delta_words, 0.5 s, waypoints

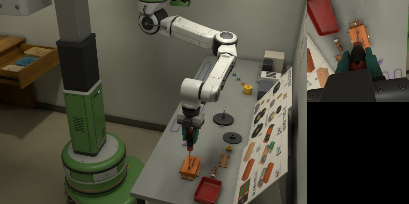R 138 812 1110, 2 100 3, -90 0 43, 32. Base. Camera 1008, -1 50 87, 100 1 0

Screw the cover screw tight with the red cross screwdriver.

R left 2 down 4 away 5 cw 66 close 10 B500500500
